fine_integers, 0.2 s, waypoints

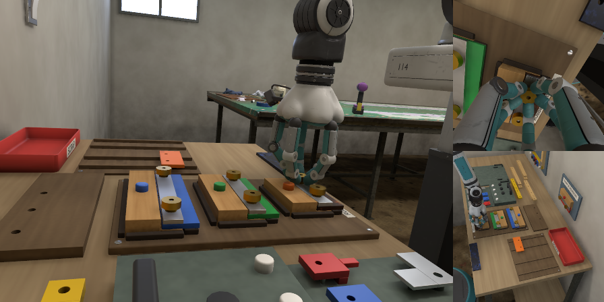R 411 49 38, 0 0 -100, -83 56 0, 18, tips 0 -17 146, 17 -5 146, 10 13 146, -10 14 146, -17 -5 146. Base. Camera 672 543 195, -24 -94 -23, -97 23 8
41057,4860,3824,-14810,27705,69,1791,0,-1700,14587,1702,-505,14563,1006,1341,14606,-1023,1370,14602,-1652,-525,14600,0,0,0

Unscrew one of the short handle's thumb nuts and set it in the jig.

41102,4816,3930,-20372,23955,53,330,0,-578,13971,104,-181,13662,-9,-31,13594,143,132,13688,-41,-56,13637,-8,6,4
